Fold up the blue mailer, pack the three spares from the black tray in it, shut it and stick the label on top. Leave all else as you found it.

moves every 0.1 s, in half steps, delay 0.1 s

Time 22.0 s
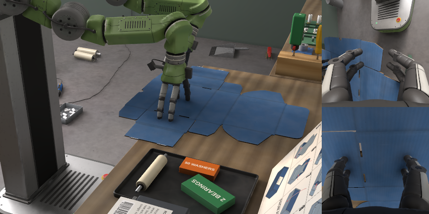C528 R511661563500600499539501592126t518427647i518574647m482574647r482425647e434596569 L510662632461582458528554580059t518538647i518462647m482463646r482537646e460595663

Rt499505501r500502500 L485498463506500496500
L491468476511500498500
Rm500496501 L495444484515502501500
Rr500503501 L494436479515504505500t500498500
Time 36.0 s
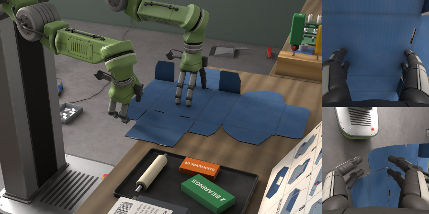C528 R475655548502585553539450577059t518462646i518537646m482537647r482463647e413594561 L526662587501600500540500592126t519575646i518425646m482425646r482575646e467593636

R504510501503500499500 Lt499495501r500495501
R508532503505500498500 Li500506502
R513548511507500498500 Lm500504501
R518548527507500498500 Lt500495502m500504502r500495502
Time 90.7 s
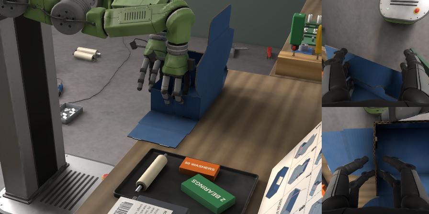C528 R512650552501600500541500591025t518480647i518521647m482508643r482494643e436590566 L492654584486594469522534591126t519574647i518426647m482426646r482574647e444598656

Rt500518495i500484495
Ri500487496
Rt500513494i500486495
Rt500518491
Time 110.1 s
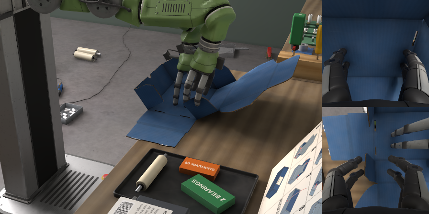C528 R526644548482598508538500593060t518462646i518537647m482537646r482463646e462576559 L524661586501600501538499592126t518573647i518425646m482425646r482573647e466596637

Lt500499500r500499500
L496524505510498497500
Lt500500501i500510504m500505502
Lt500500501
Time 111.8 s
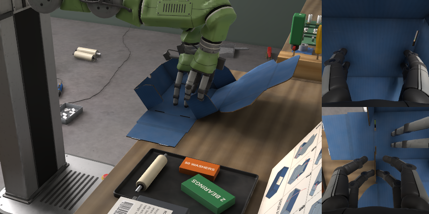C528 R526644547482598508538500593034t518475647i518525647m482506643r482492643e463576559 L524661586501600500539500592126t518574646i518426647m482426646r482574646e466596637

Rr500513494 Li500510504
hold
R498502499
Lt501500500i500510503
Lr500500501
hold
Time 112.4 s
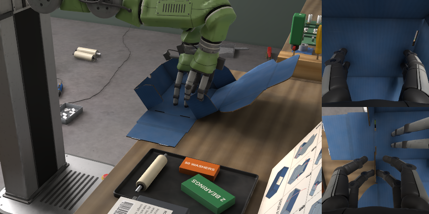C528 R526644547482598508538500593034t518475647i518525647m482506643r482492643e463576559 L524661586501600500539500592126t518574647i518426647m482427646r482574646e466596637

Lm500503502
hold
Lr500499500
R497502501
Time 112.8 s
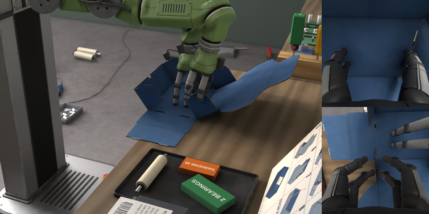C528 R526644547482598508538500593034t518475647i518525647m482506643r482492643e463576559 L524661586501600500539499592126t519574647i518426646m482427647r482574647e466596637

R485500506
R471500511
R463504515500500500500 Lm500502501
R461508516499500497500 Li500510504
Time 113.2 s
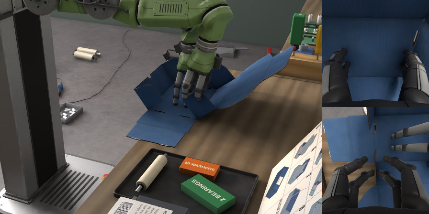C528 R523644549482598508538500593034t518475647i518525647m482506643r482492643e459577559 L524661586501600500539500592126t519574647i518426646m482426647r482574647e466596637

R461512516498500493500 Lt499500500
R461518516495500490500
R465520516494500487500
R468522512493500483500
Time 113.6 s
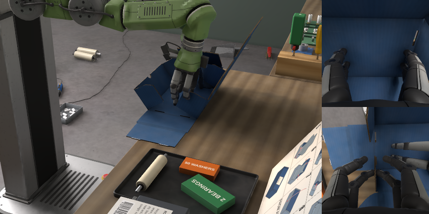C528 R516645552488599505538500593034t518475647i518525647m482506643r482492643e448584563 L524661586501600500539499592126t518574647i518426647m482426647r482574647e466596637

R473522510493500483500
R478520507494500487500
R488512504496498492500
R495506502
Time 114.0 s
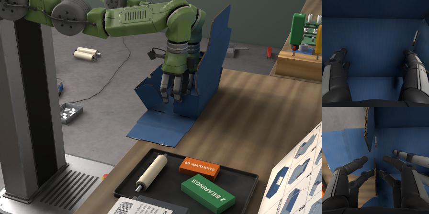C528 R510649554499600500538500593034t518475647i518525647m482506643r482492643e435591566 L524661586501600500539499592126t518574647i518426647m482426647r482574647e466596637

Lt501501500
Lt501501499i500511503m500502500
L496518507
L492484512507496498500
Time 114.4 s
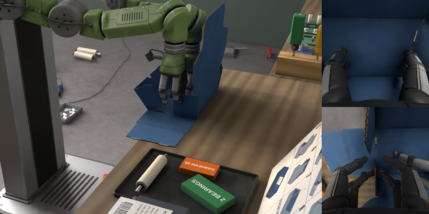C528 R510650554501600500537500593034t518475647i518525647m482506643r482492643e434592567 L524661586501600500539499592126t519574647i518426646m482426647r482574647e466596637

L488442517502498501500
L486406516498498499500t500500501i500505502m500501501
L478394520i500494499m500499500
L460402524500500500500t500499501i500491498
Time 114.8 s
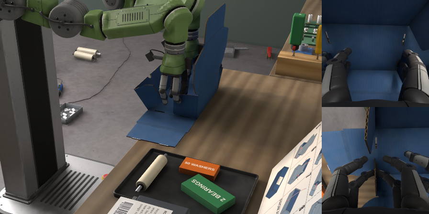C528 R510650554501600500537500593034t518475647i518525647m482506643r482492643e433592567 L521649588501600499537500593124t519575646i518435649m482428647r482574647e463593639

L442416527
L422440531501500503500i500496498m500499500e450484536
L408462534501498503500
L400486534496496505500
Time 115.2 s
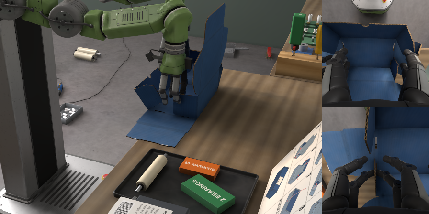C528 R510650554501600500537500593034t518475647i518525647m482506643r482492643e433592567 L509633594501600499537501593126t519574647i518427647m482426647r482574647e455588645

L396502532491494508500
L395516528487494508500
L397528524484492509500
L404544516483490511500
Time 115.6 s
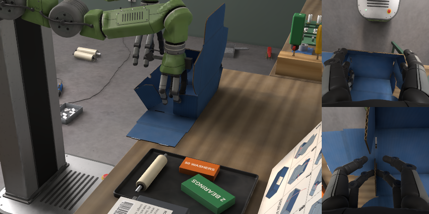C528 R510650554501600500537500593034t518475647i518525647m482506643r482492643e434592567 L488634599498600491533509594126t519574647i518426647m482426647r482574647e441589658

L414560505481490513500
L435578493481490513500
L456592481482490511500
L471598473482490511500
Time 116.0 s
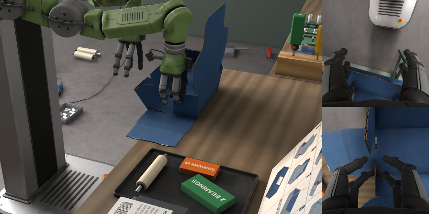C528 R510650554501600500537500593034t518475647i518525647m482506643r482492643e434592566 L472648598492597478525523594126t519574647i518426647m482426647r482574647e430594671

L481596470482492511500
L500564475487494506500
L519522481
L530482485
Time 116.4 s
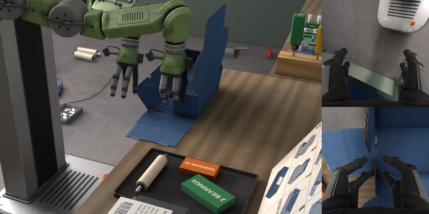C528 R510650554501600500537500593034t518475647i518525647m482506643r482492643e434592567 L470664592488594468519534592126t519574647i518426647m482426647r482574647e429601672

L532460488
L537456485
L541464484
L546474482
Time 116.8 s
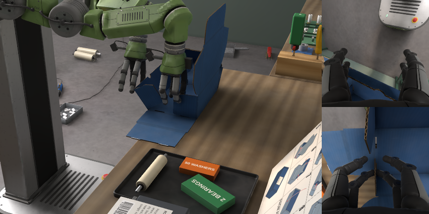C528 R510650554501600500537500593034t518475647i518525647m482506643r482492643e434592567 L477657590488594468519534592126t519574647i518426647m482426647r482574647e432600667

L547480480
L547490480
L544498481
L527502488
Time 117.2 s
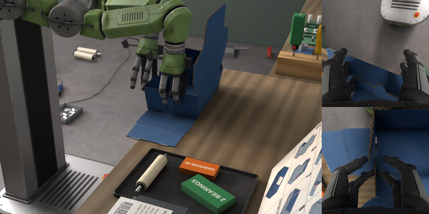C528 R510650554501600500537500593034t518475647i518525647m482506643r482492643e434592567 L487653586487594468519534592126t519574647i518426647m482425647r482574647e439599660

L510502497m500501500
L500500500
hold
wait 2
Rt500517500i500491501
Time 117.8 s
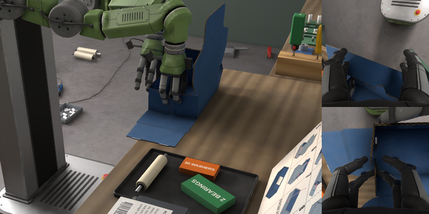C528 R510650554501600500537500593034t518475647i518525647m482506643r482492643e434592567 L490654585488594468519534592126t519574647i518426647m482425646r482574647e442599658

Rt500522496i500484496
Rt500523494i500483495 Lm500502501
Rt500514494i500483493
Rt500509496i500486494
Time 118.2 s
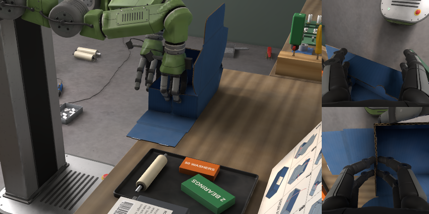C528 R510650554501600500537500593000t518496643i518512644m482506643r482492643e434592567 L490654585488594468519534592126t519574647i518426647m482426646r482574647e442599658

Rt500511494i500485493
hold
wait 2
R497502501499500497500 L499460521510504497500t500495500i500505500m500506500r500495500
R497504501498500495500 L504420539518508496500m500505500
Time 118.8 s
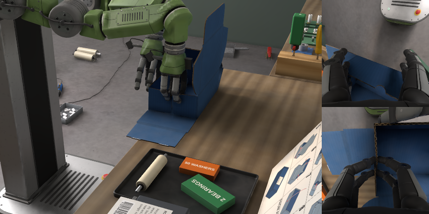C528 R510650554501600500537500593000t518497643i518511644m482506643r482492643e434592567 L490653585488594468520534592126t519574647i518426647m482426647r482573647e442599658

R497506501498500493500 L518398540520512496500i500505500m500504500
R496508501498502493500 L538402532520514498500t499500500i500501500
R496510501498502493500 L564412522516514501500t500492502i500514503m500514503r500487503
R496512501496500494500 L584426520512512502500t500500499i500501500m500501500r500499500
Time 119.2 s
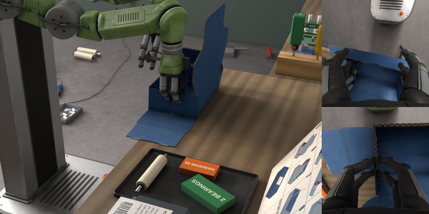C528 R510650554506600498538499593000t518497643i518511643m482506643r482492643e431594567 L495634593488598482528521594121t518569647i518432647m482432647r482568647e445590655

L596444522506512502500t500496501i500508502m500507502r500492502
L600460530500510500500t500503498i500494498m500494498r500505498
R497510501500500500500 L592480552496506501500t500501499
L577498577491504501500
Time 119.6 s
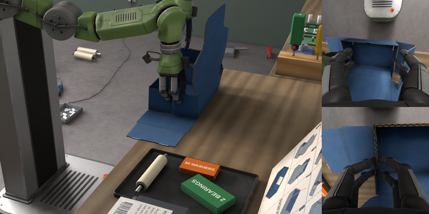C528 R510650554508600497537500593000t518498643i518511643m482506643r482492643e429595568 L515623598485598485535519592113t519566647i518437648m482436648r482563648e459581648

L559516594487500502500
L543532597482498504500
L525558582475498506500
L506582557468498508500
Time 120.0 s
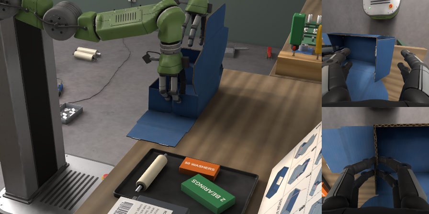C528 R510650554508600497537500593000t518498643i518511643m482506643r482492643e429595568 L526627617482595474535531589118t519567646i518433647m482433647r482567647e465582654

L491600520467498510500
L485598489473500510500
L484560471485500506500
L487514470
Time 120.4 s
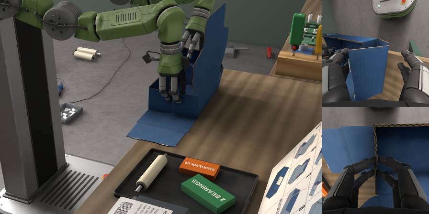C528 R510650554508600497537500593000t518498643i518511643m482506643r482492643e429595568 L525647619476586455531551580118t519567646i518433647m482433647r482567647e464593659

L488484475
L489476477
L489476475
L486480472
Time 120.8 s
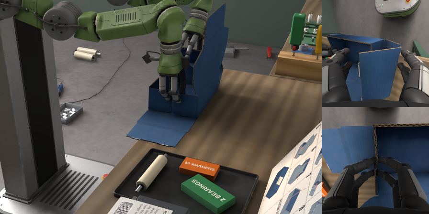C528 R510650554508600497537500593000t518498643i518511643m482506643r482492643e429595568 L523644614476586454531551580118t519567646i518433647m482433647r482567647e462594658

L486486472
L488492473
L489498475
L491500478
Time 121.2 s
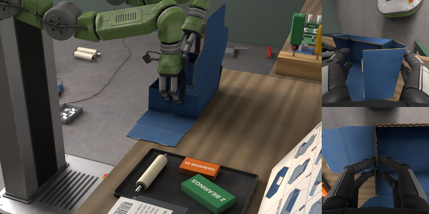C528 R510650554508600497537500593000t518498643i518511643m482506643r482492643e429595568 L520642609476586455531551580119t519568646i518433647m482433647r482567647e461593657

L493502485
hold
hold
Lt500499501
